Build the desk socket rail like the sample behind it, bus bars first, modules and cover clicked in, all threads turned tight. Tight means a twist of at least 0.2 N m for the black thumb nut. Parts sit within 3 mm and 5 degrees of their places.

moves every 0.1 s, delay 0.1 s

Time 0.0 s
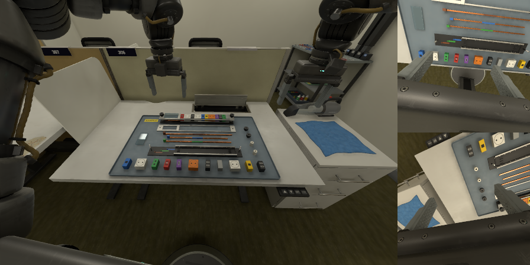C542 R585557346500600500401500515110e596488283 L472560367500600500599500486110e440491312 E509542

hold
R500498500 L500498500
R500493500e500493500 L500493500e500493500
R500487500e501486500 L500487500e499486500
R500481499e501481500 L500481499e499481500
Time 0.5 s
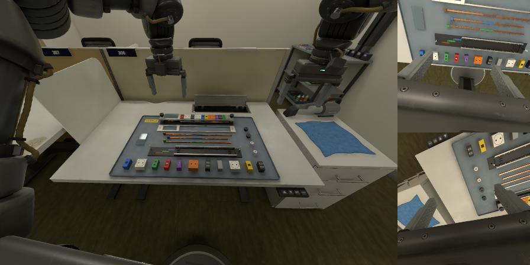C542 R585557346500600500401500515110e596489283 L472559367500600500599500486110e440492311 E509542

R500476499e498479500 L500476499e502479499
R500473500e496477499 L500473500e504477498
R500476500e498478500 L500476500e502478499
R500479500e500479500 L500479500e500479500
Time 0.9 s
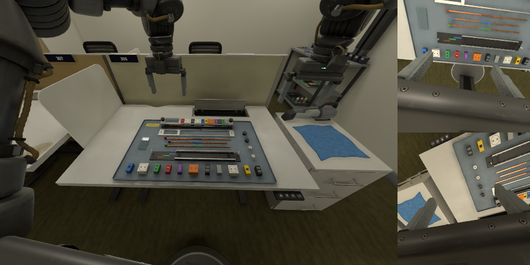C542 R585556346500600500401500515110e595487283 L472558367500600500599500485110e441490311 E509542

R500480500e501479500 L500480500e499480501
R500480500e501480500 L500480500e499480501
R500478500e500479500 L500478500e500479499
R500478500e499479500 L499478500e500478499
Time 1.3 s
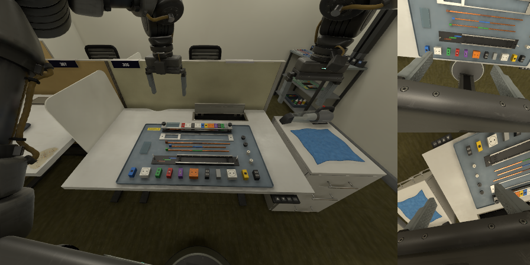C542 R585556346500600500401500515110e595488283 L472558367500600500599500485110e441492311 E509542

R500480499e500479500 L500480499e499479500
R500480499e501479500 L500480499e499479500
R500479500e500479500 L500479500e500480500
R500480500e500480500 L500479500e500480500
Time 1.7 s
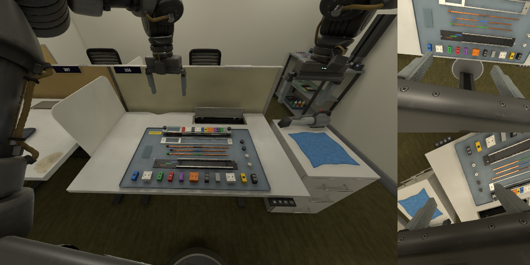C542 R585556346500600500401500515110e595487283 L472558367500600500599500485110e441490311 E509542

R499481500e501481500 L500481500e500481500
R499484500e503482501 L500484500e498482501
R500490500e504486501 L500490500e496486503
R501496500
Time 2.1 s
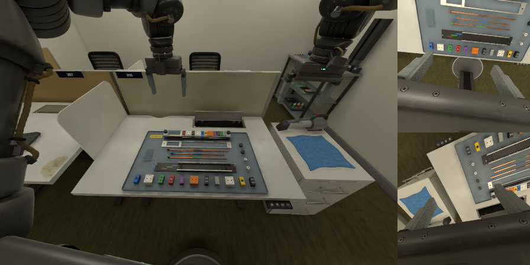C542 R585557346500600500401500515110e596488283 L472559367500600500599500486110e441491311 E509542

hold
hold
hold
hold
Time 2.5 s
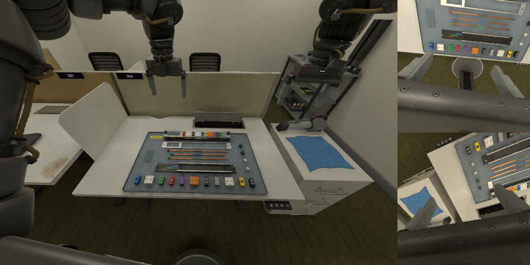C542 R585558346500600500401500515110e596488283 L472560367500600500599500486110e440491312 E509542

R499499499500477500483 L494507493500500500496e485496497
R499499500500454500465 L487517485500500500487e469497497
R499499500500445500500 L479526477e455503499
R498499500500446500460e497495496 L474533473500500499483e449509500
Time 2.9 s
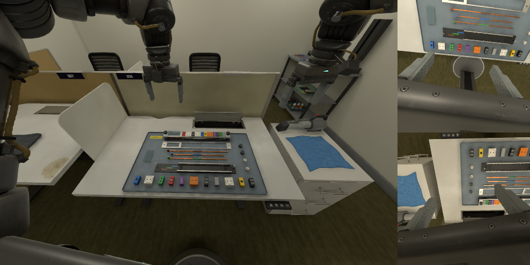C542 R585558346500600500404500471103e595486282 L468565363500600500599500485099e433490311 E509542

R499499500500445500461e500498498 L473537470
R500500500500446500460e500499499 L474536470500500500491
R501500500500446500473e500500499 L475536470
R501500499500445500469e500500500 L475537469500500500492
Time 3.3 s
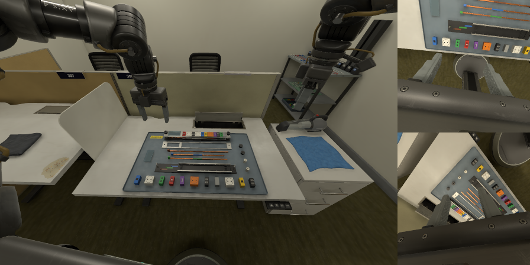C542 R585558346500600500447500415053e594485281 L458579352500600500599500486080e412495311 E509542

R500500500500445500500e500500500 L474537469
R499499500500445500500e499500500 L472537469499500500491e465525499
R499499500500445500500e500501500 L473537469
R500500500500445500500e500501500 L474538470500500500491
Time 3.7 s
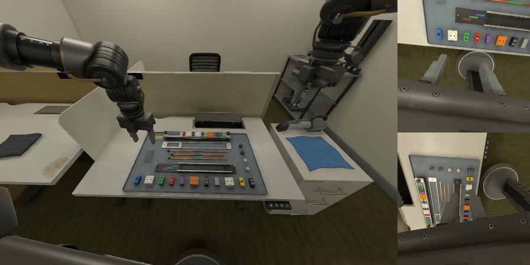C542 R585557346500600500537500407022e594485281 L445598337500600500599500486063e396504310 E509542

R501500500500446500500e500501500 L474537470
R501500499500446500500 L474536470499500500492e469535496
R500500499500444500500e500500500 L473537469e469538495
R499501499500448500500 L475535472500500500496
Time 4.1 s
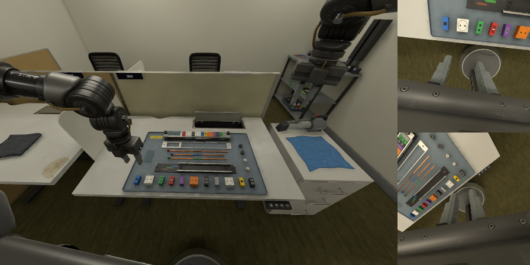C542 R585558346500600500593499464022e593484281 L434614324500600500599500486046e382517308 E509542

R497508495500464500500e509502499 L480528477
R494517489500480500500 L487519484
R492528483500485501500e527512498 L494509491
R490535479500484501500e529515499 L499502497
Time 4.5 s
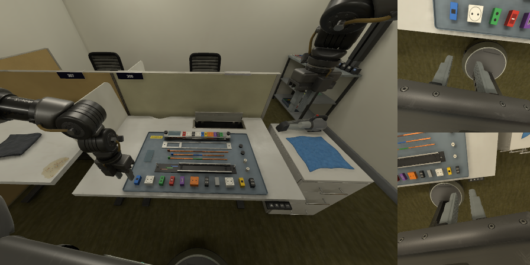C542 R583563343501600500599499511022e598486280 L426625315500600500599500486042e373528305 E509542

R488538477500482500500e526515500
R486539476500481500500e524519504
R485539476500481500500e521521506
R485538476500481500500e515518506
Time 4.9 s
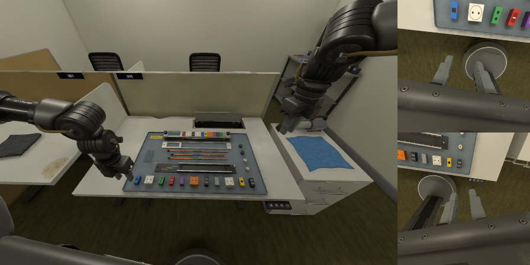C542 R578578334501600500594499535022e609493281 L426625315500600500599500486042e372529305 E509542

R486538476500481501500e509515507
R487539476499481501500
R486538476499482500500
R486538477500481500500
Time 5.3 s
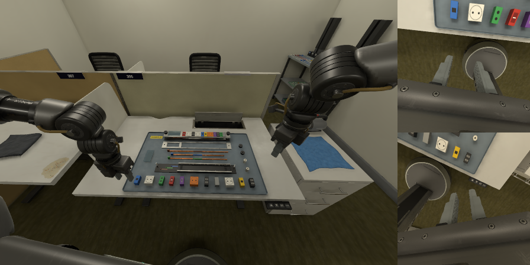C542 R571597322501600500578500563022e613500284 L426625315500600500599500486042e372529305 E509542

R486539477500481500500
R486538477500482501500
R486538476500481501500e492520517
R487536477500482500500
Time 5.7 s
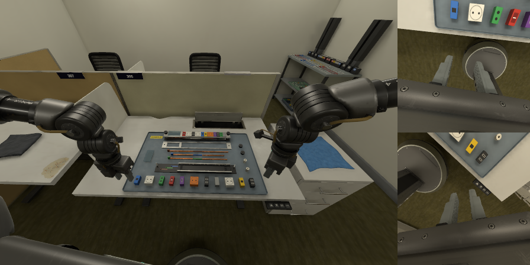C542 R566612313501600500560500580022e613509291 L426625315500600500599500486042e373529305 E509542

R490528482500486500500
R492520488500490500500
R496510494500495500500
R500503497
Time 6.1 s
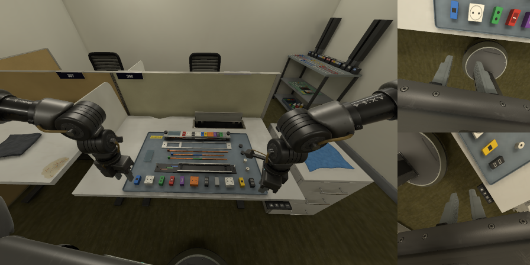C542 R561625305501600500540500592022e608517298 L426625315500600500599500486042e373529305 E509542

R501500499
hold
hold
B500500504
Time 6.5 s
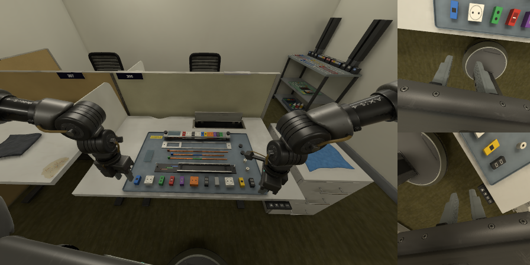C542 R561625305501600500540500592022e608517298 L426625315500600500599500486042e372529305 E509542

B500500512
B500500521
R499499500 B500500529
L498500499 B500500536
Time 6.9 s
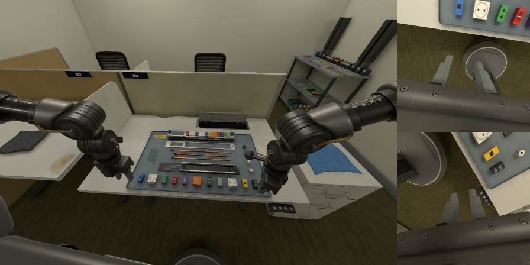C542 R561625305500600500540500592022e609517297 L426625315500600500599500486042e373529306 E509542

R499500501 B500500543
B500500550
R499500500 B500500557
B500500563
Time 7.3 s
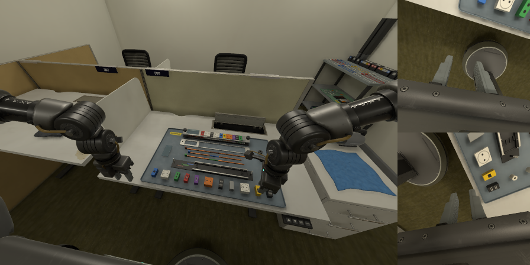C542 R561625305501600500540500592022e610517296 L426625314500600500599500486042e374529307 E509542

B500500568
B500500571
B500500576
L500500499 B500500579
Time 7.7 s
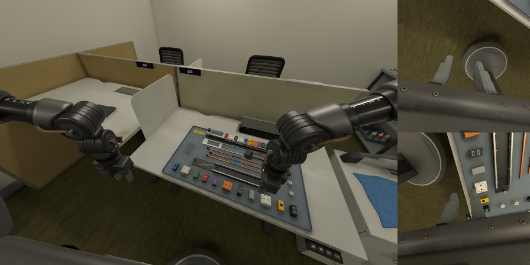C542 R561625305501600500540500592022e608517298 L426625314500600500599500486042e372529304 E509542

L499500499 B500500580
B500500581
B500500581
B500500582
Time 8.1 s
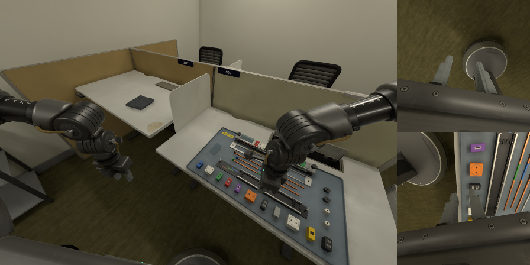C542 R561625305501600500540500592022e608517298 L425625314500600500599500486042e372529304 E509542

B500500580
B500500578
B500500575
B500500570
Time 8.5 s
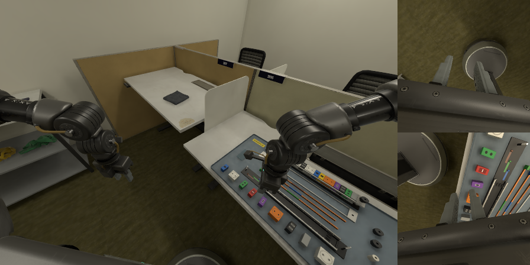C542 R561625305501600500540500592022e611517295 L425625314500600500599500486042e375529308 E509542

B500500565
B500500561
B500500555
L501500500 B500500549
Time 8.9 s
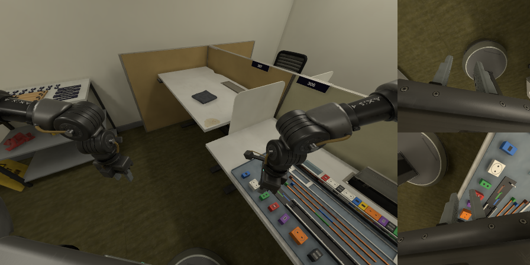C542 R561625305501600500540500592022e610517296 L425625314500600500599500486042e374529307 E509542

B500500542
B500500534
L501499500 B500500527
R501500499 B500500518
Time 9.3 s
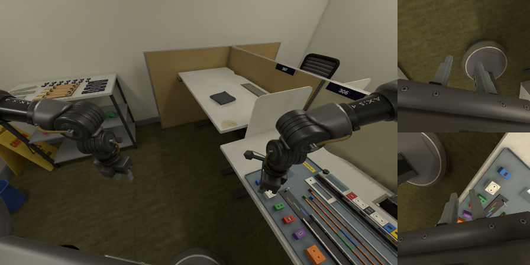C542 R561625305501600500540500592022e609517297 L426625314500600500599500486042e373529306 E509542

R502500499 L502499501 B500500509
B503500503
R501500500 L501500500 B512500500
B526500500
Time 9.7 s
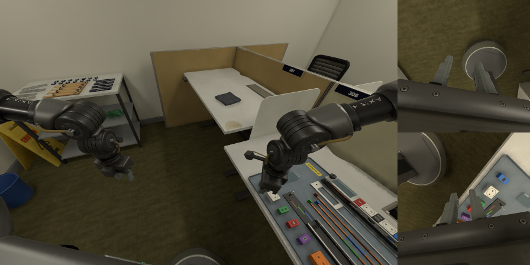C542 R561625305501600500540500592022e609517298 L426625315500600500599500486042e373529305 E509542

B539500500
B549500500
B557500500
B560500500
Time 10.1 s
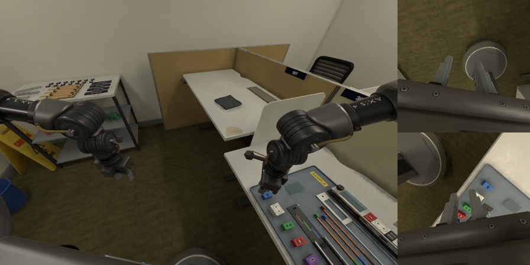C542 R561625305501600500540500592022e608517295 L426625315500600500599500486042e372529302 E509542

B559500500
B555500500
B546500500
B535500500
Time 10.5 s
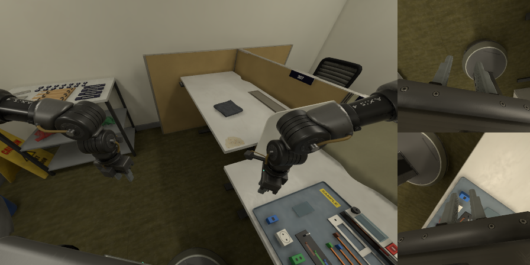C542 R561625305501600500540500592022e608517298 L426625314500600500599500486042e372529304 E509542

B522500500
hold
B501500494
B499500483
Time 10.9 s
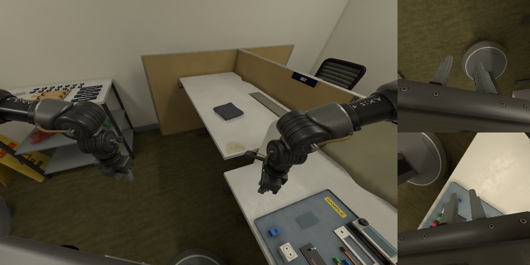C543 R561625305501600500540500592022e608517297 L426625314500600500599500486042e372529304 E509542

B500500472
R502501501 B500500461
L502500502 B500500452
B500500443
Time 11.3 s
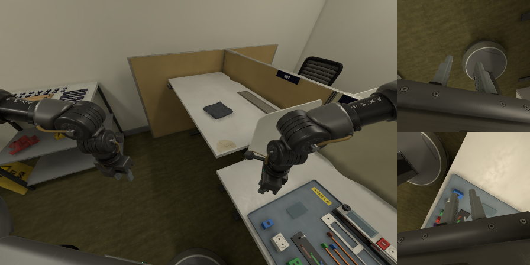C542 R561625305501600500540500592022e607517300 L426625314500600500599500486042e371529302 E509542

R501499498 L501499499 B500500436
B500500430
B500500426
L501500501 B500500424
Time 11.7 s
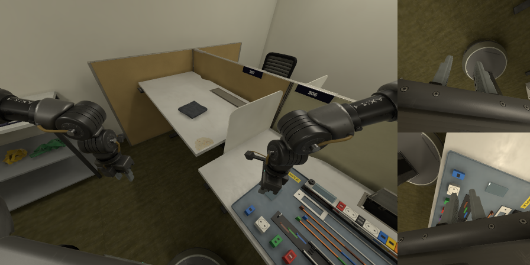C542 R561625305501600500540500592022e606517301 L426625315500600500599500486042e370529301 E509542

B500500423
B500500424
R500500499 B500500425
B500500428
